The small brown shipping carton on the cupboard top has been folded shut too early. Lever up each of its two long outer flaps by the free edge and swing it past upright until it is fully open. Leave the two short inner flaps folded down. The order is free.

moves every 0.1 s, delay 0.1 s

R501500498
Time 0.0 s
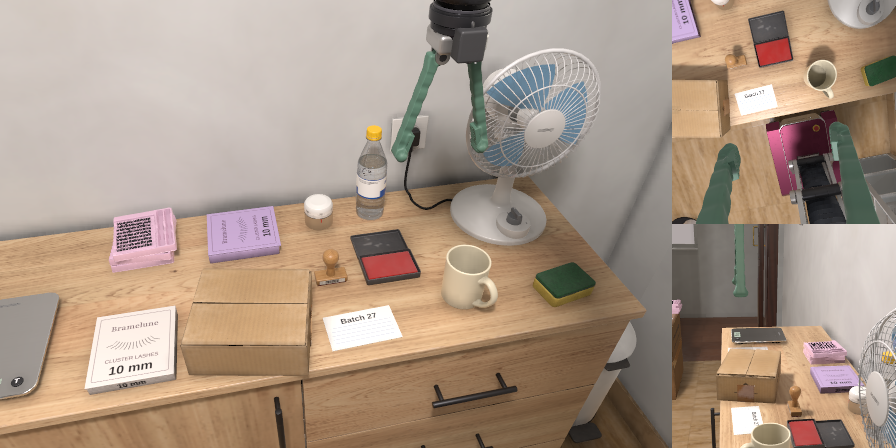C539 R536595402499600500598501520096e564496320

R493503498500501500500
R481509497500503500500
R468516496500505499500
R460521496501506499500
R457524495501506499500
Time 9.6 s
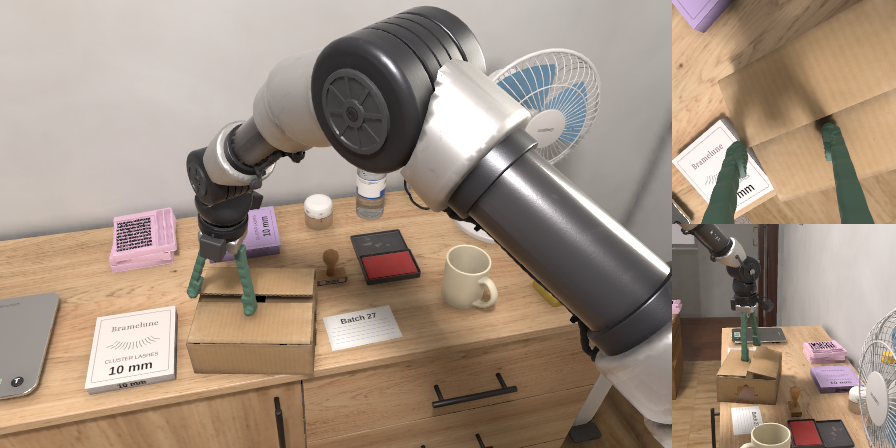C539 R454662395484599506595517474081e514542338

hold
R498499502505499502515
R496498506509498502500
R495498507511497502500
R495497507512497503500
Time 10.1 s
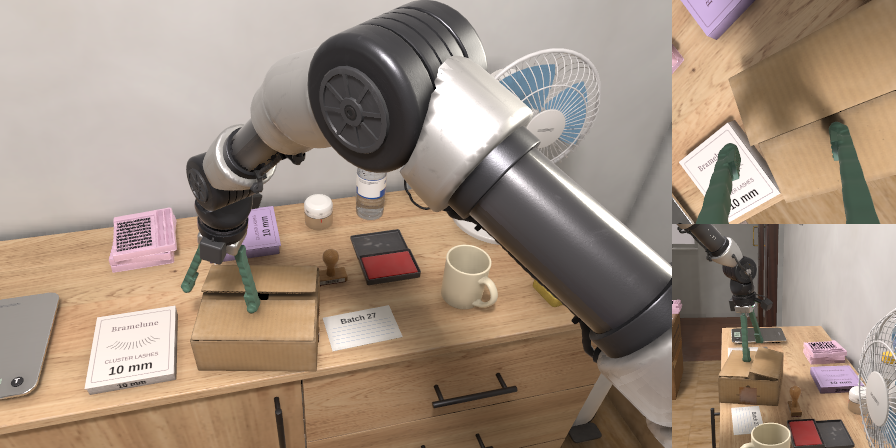C539 R453661398482597516595522479096e513540335

R500495504513497502500
R503490501514496501500
R503482503509495502500
R502475508504495501500
R502476515500496500500
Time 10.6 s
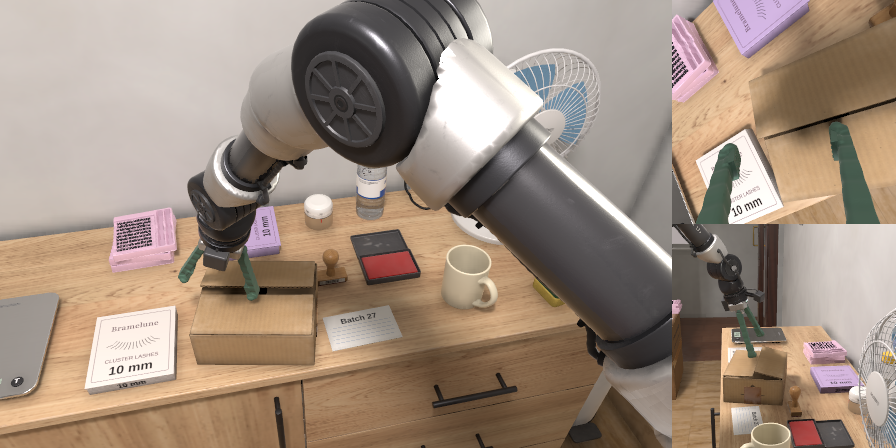C539 R454656401477592531596527490096e512534328

R500479517499497499500
R501484521499497499500
R501488524498497500500
R502493527498497499500
R502498527499497499500
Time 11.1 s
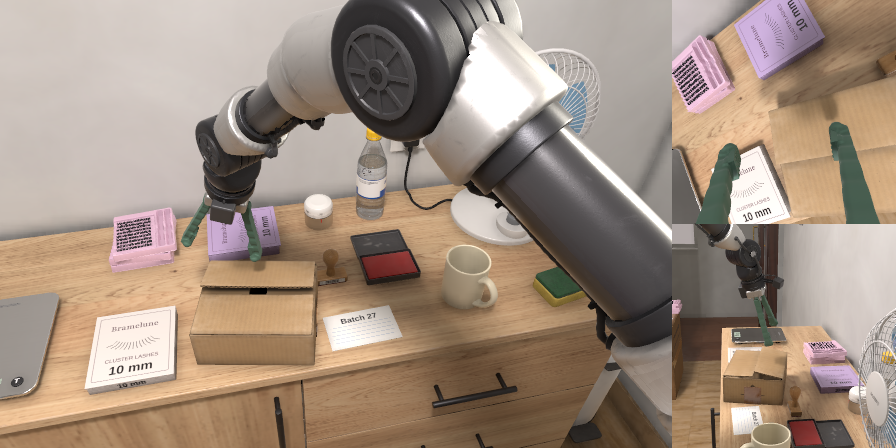C539 R454647413476593527596526495096e518533335

R501503524499497500500
R501507522499497500500
R502512520499497500500
R501514514499497500500
R502512509499497499500
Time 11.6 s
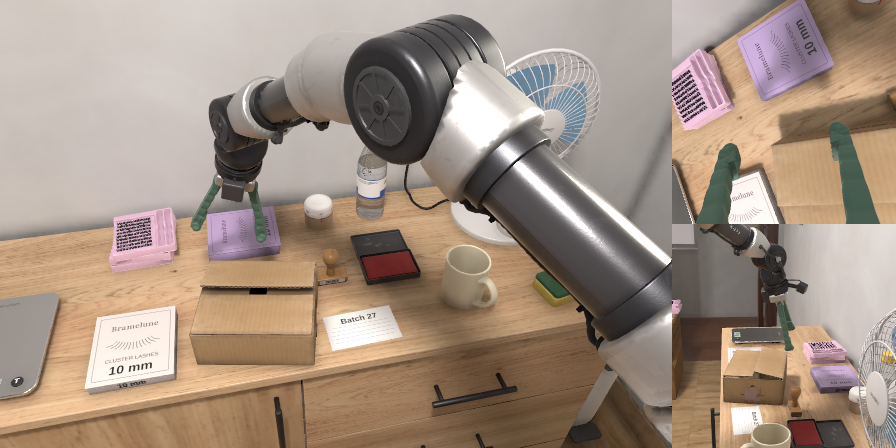C539 R454651426476594523597524500096e521546346

R501509504498497500500
R501504494495498500500
R501498483492500500500
R501495474488500501500
R501495469486500501500
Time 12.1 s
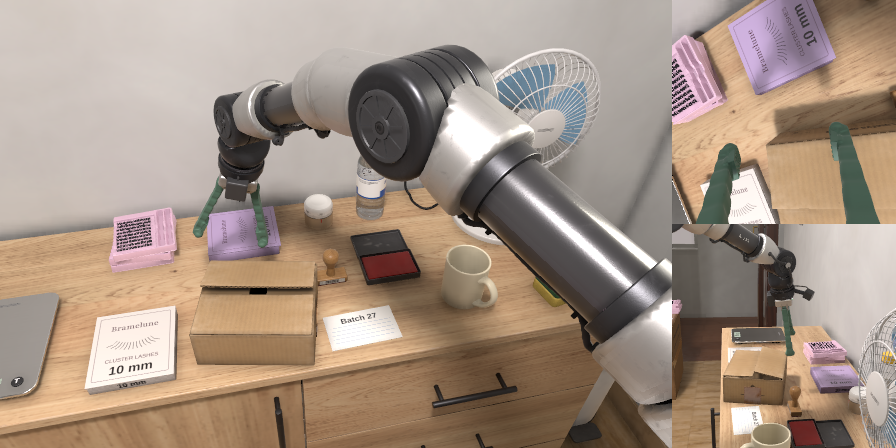C539 R454654424476596512597524501096e522553351

R501499469485500500500
R500501468484500500500
R501504468484500500500
R502505470485500501500
R502505474487500501500
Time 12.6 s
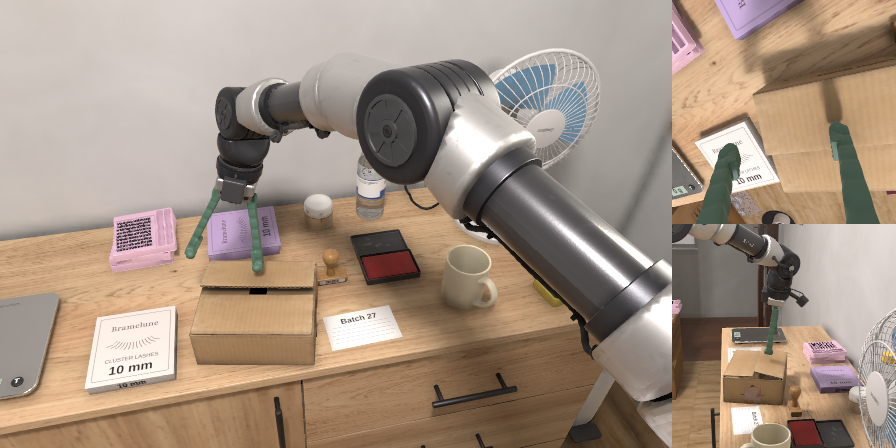C539 R454655407475595482597524493096e524558354

R501504480491500500500
R501502488495500500500
hold
R503499496
hold
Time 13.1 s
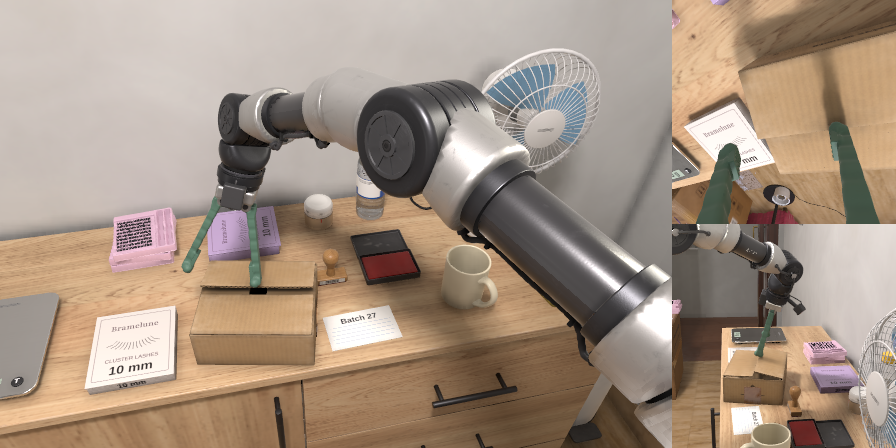C539 R454656403475593474597523491096e524562356

hold
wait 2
R502499495
hold
R502498495
hold
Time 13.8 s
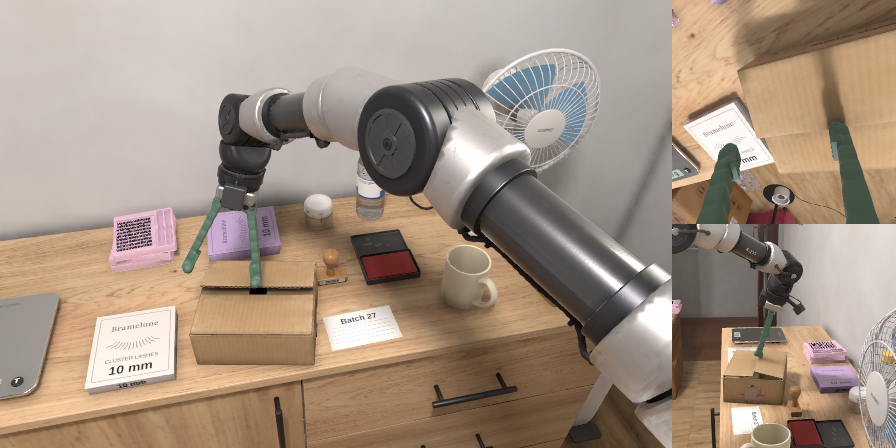C539 R454656403475593474597523491096e524562356

hold
hold
R502501495503502497500
R502502492506504494500
R501504490508506491500
R502507492510508489500
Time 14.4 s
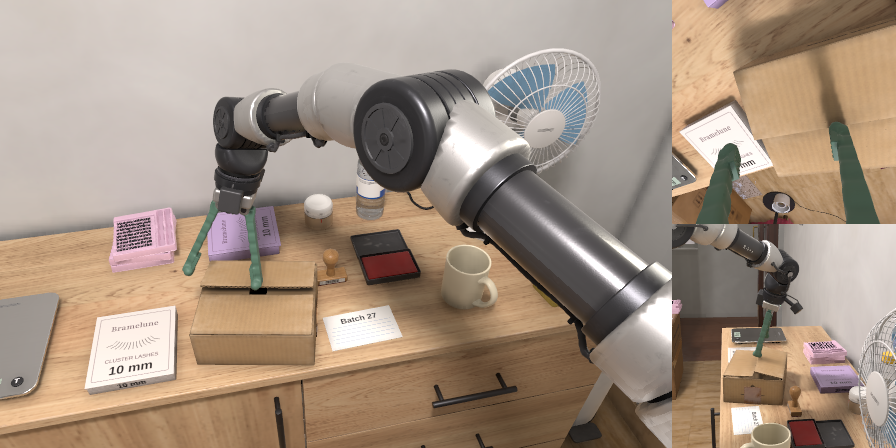C539 R454657402479595478597519489096e523558353

R501508494511508489500
R502508494511508489500
R502507495509507491500
R501505496506504494500
R502505498503502496500
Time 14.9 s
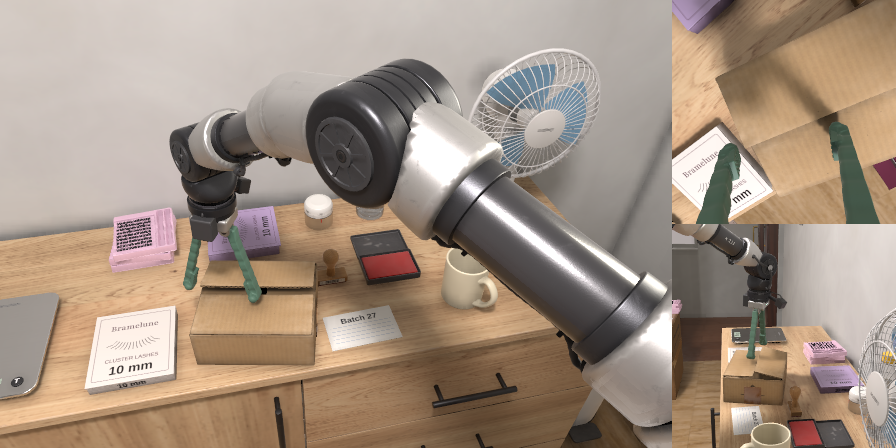C539 R454662399496600497597503476096e512554342

R502507498
R501508497
R501507497
hold
hold
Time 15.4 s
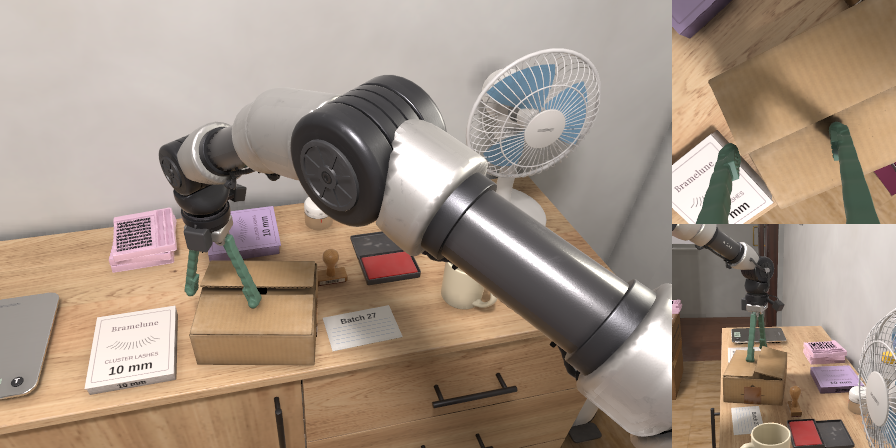C539 R454665399500600500597500475096e509557341

R502503498500500501487
hold
R501503498
hold
R500504498501501503500
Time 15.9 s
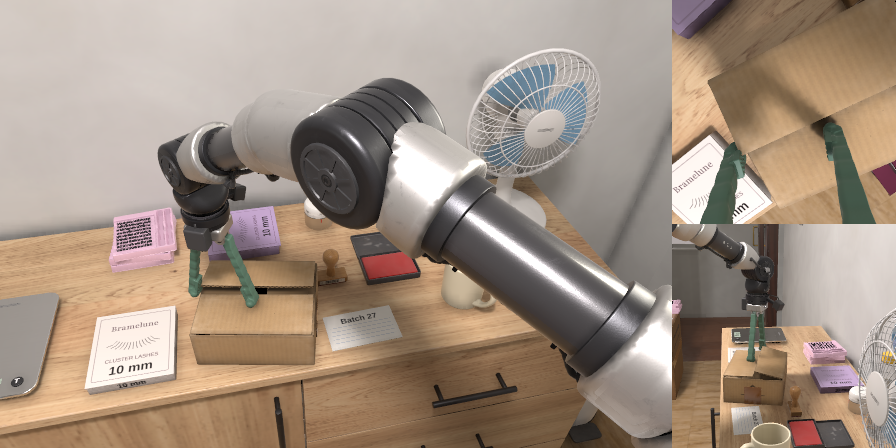C539 R454664400501600500597499475085e509558341

R500502499502502505500
R499501499502503508495
R498500499502504509500
R498500500502504509500
R498501500502504509500
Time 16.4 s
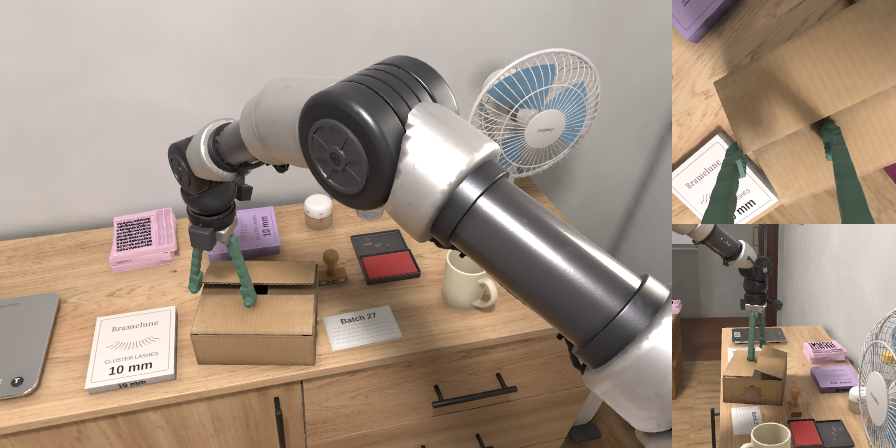C539 R454663400493600502596507471082e512552341

R498501500503504509500
R498501499503504509500
R498502499502503507500
hold
hold
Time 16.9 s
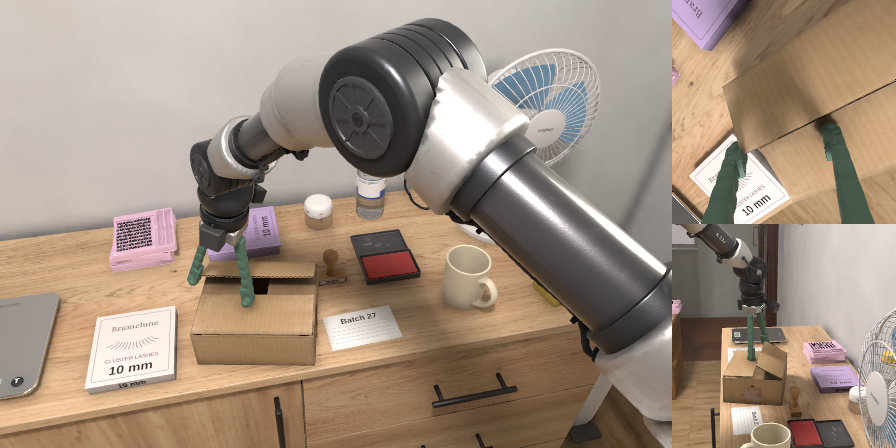C539 R453662401481598507592520466081e516545341

R498499499504500502504
R498494502508498502515
R499490506513495501500
R502487510516492501500
R504488507515491501500
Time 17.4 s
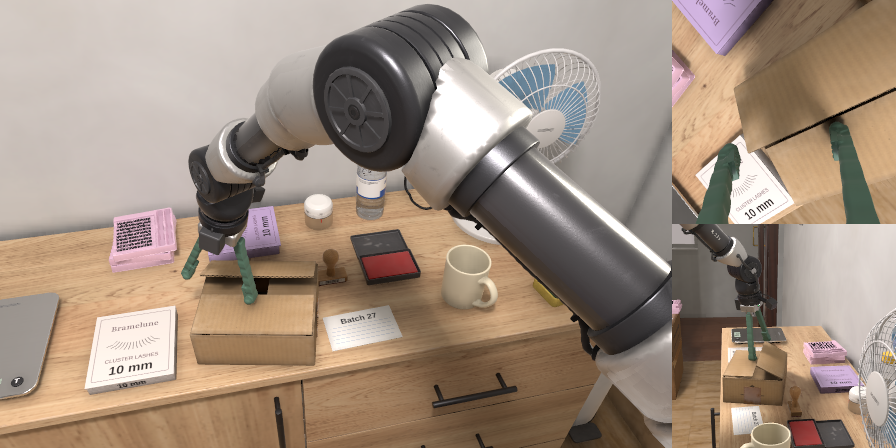C539 R452659403480596520593525475096e514539335

R505488505512491500500
R504486505507493499500
R503484508503495499500
R502484513500495499500
R501484516499495499500
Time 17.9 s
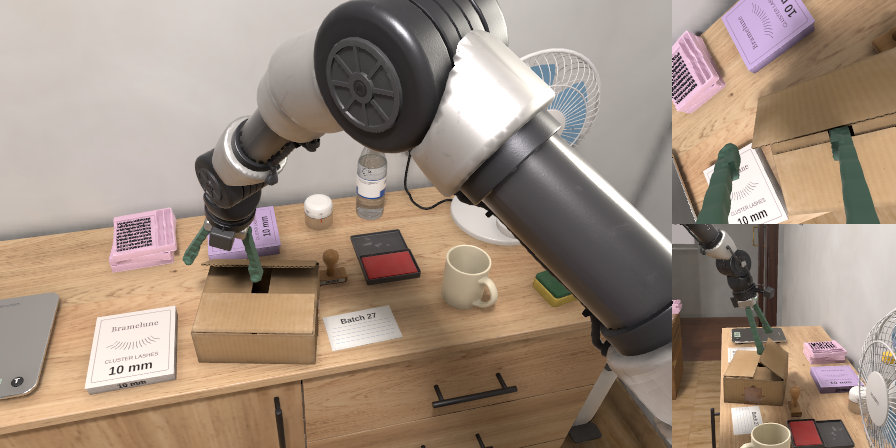C539 R454652408476592531596527492096e517534334

R501487518499496499500
R501490519498497499500
R501494522498497499500
R502498525499497499500
R501502523499497500500
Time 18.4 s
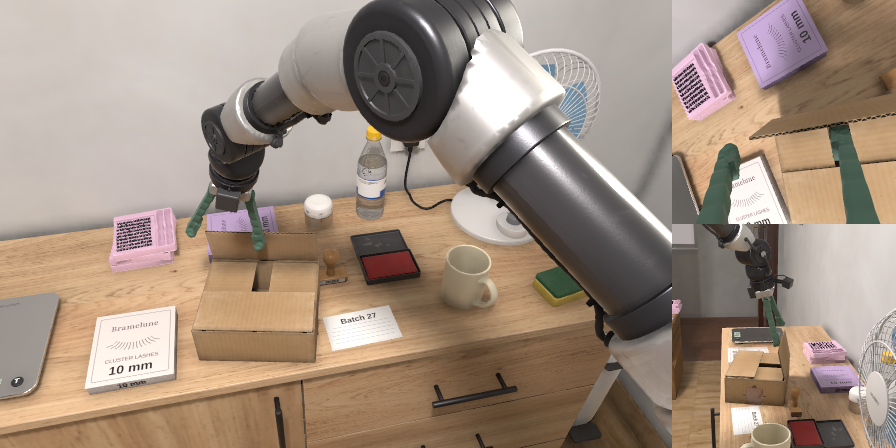C539 R454647419476594526597525497096e521538341

R501506521498497500500
R502511518
R502514515499498500500
R500512509499497500500
R501509504499498500500
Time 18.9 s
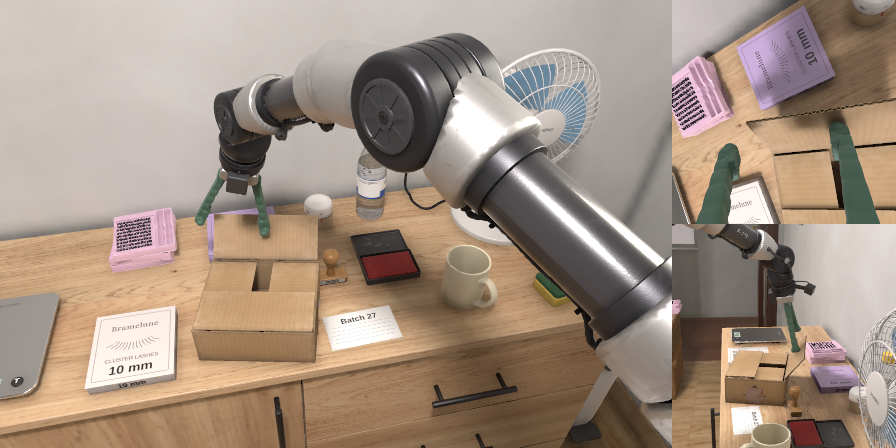C539 R455652432476595521597524502096e522555352

R502503493496499500500
R502498482492500500500
R501495474488500501500
R501496469485500501500
R502499468485500500500
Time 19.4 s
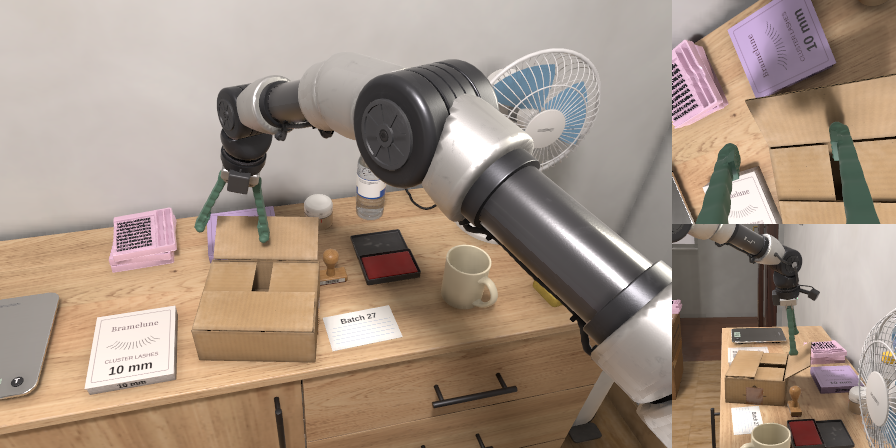C539 R454653425476597507597525499096e524558354

R502501466484499500500
R502504465484499500500
R504507466484500500500
R505508469486500500500
R506507475490500500500
